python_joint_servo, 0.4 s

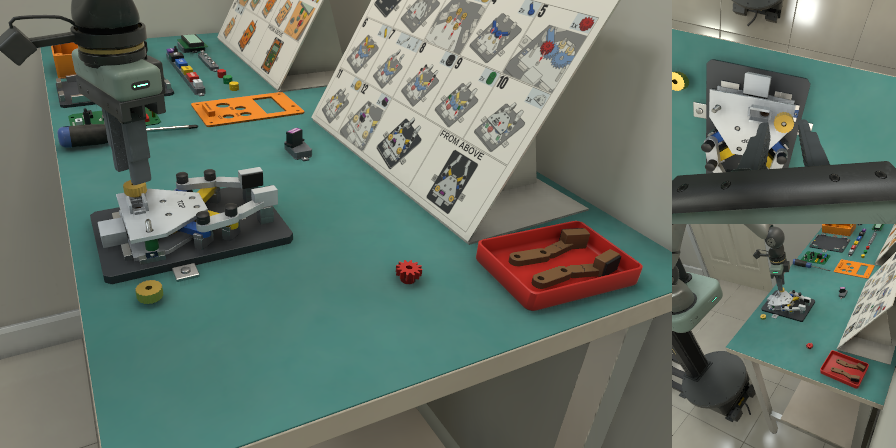R joints -57 29 -37 109 23 50 172, 463 227 74, 0 0 -100, -28 96 0, 31. Torso joints 489. Camera 410 -401 363, 38 77 -52, 90 -43 3
arm.servo_j([-1.001, 0.515, -0.645, 1.898, 0.403, 0.865, 3.007])
arm.gripper.move(0.031)
torso.move(0.489)

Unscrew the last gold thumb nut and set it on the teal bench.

arm.servo_j([-1.017, 0.530, -0.667, 1.901, 0.428, 0.861, 2.984])
